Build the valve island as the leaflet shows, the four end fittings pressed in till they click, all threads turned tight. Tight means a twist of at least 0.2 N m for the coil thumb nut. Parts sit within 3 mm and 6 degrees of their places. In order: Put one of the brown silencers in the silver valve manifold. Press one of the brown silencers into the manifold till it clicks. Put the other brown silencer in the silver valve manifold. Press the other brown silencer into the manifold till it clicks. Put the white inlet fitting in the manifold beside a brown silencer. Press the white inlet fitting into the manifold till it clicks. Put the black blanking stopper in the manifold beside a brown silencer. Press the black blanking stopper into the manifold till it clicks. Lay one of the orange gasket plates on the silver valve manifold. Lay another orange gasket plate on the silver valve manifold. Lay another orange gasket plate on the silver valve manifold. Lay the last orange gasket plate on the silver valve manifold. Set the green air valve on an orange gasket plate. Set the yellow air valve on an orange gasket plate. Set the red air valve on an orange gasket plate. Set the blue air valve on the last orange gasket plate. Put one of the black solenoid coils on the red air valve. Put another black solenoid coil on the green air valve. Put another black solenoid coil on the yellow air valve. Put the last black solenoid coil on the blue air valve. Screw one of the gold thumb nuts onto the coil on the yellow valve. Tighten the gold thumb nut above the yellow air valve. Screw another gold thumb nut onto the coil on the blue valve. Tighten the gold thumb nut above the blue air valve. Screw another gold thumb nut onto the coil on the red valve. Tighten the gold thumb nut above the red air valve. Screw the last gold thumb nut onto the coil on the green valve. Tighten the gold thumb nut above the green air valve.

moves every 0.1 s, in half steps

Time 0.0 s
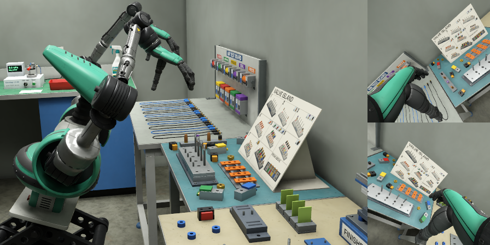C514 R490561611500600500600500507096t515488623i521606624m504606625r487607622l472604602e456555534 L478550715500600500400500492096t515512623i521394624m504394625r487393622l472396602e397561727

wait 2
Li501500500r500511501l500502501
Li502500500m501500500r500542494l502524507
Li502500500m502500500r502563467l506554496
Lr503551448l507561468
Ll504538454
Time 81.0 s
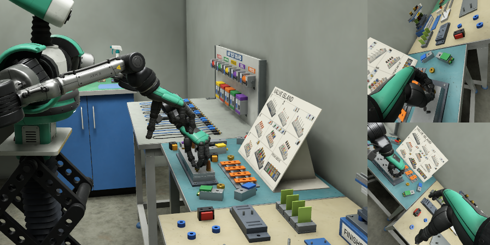C514 R490581547501600500591499542096t515488623i523606624m506606625r490540566l479539560e401547486 L509628611503600500419502559007t514466624i524445625m505445625r490457556l478458551e448567700

L500508500e502498500
Le502496500
hold
hold
hold
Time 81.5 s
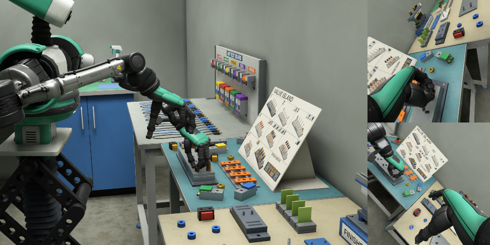C514 R490581547501600500591499542096t515488623i523606624m506606625r490540566l479539560e401547486 L509629611503600500419502558007t514466624i524445625m505445625r490457556l478458551e448567700

Lt500488496i499504498m500508496
Lt500496499i500502500m500503499
Lt500501500i500499500m500499500
Lt500501500i500499500m500499500
Lt500502500i500498500m500498500
Lt500502500i500497500m500498500
Lt500505500i500493500m500492500r500501501l500501501
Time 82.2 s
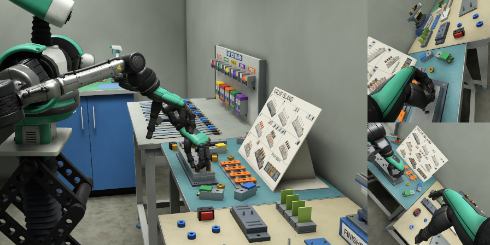C514 R490581547501600500591499542096t515488623i523606624m506606625r490540566l479539560e401548486 L509629611503600500419502558012t514469624i524442625m505442626r490457556l478458551e448567700

Lt500509500i500488500m500487500r500501504
Lt501507500l501502505
Lt501504500m501494500r500501507l501501503
Ll501501503
Li500499500r500501505l501501504
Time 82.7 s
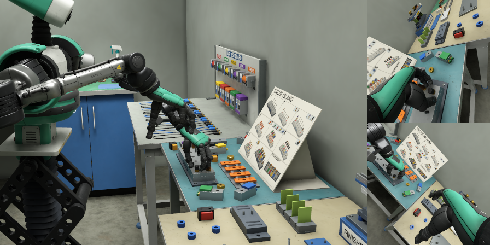C514 R490581547501600500591499542096t515488623i523606624m506606625r490540566l479539560e401547486 L509629611503600500419502558032t515477624i524430625m506430626r490459563l478460555e448567700

Lr500500502
Lr500500502l500500503
hold
hold
L500496500
L500482500500500502500
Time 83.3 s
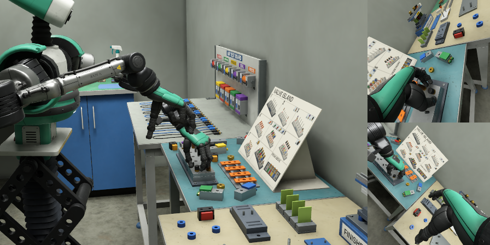C514 R490581547501600500591499542096t515488623i523606624m506606625r490540566l479539560e401547486 L509629611503600500419502559032t515477624i524430625m506430626r490459566l478461559e448567700

L504468499499500504500
L517470489499500506500
L527484481
L527502481
L517516487
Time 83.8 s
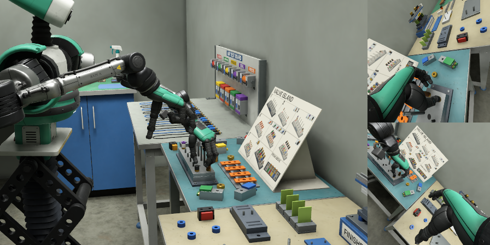C514 R490581547501600500591499542096t515488623i523606624m506606625r490540566l479539560e401547486 L513625608500600500419500559032t515477624i524430625m506430626r490459566l478461559e450565696

L507524495
L502524500
L500532502t500498500
L500538502
L500540502t500497500
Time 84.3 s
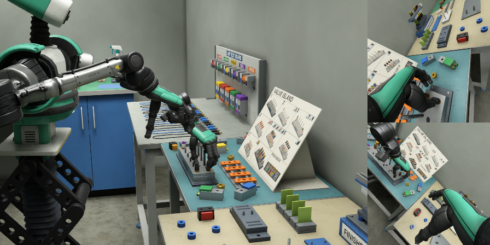C514 R489581547501600500591499542096t515488623i523606624m506606625r490540566l479539560e401547486 L514626607500600500419500559034t514479624i524430625m506430626r490459566l478461559e451566694

L501536504
L501522506t502496500
L501506506e498496510
L494494511t502496501
L484486515t502497501
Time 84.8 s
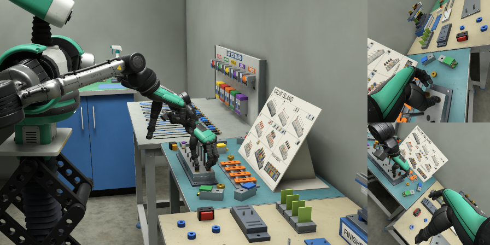C514 R490581547501600500591500542096t515488623i523606624m506606625r490540566l479539560e401548486 L513626608499600500419499559031t515475624i524430625m506430626r490459566l478461559e451565695

L474492517
L472506516t500501500
L481524512
L495528505t499502499
L500520500t499501500
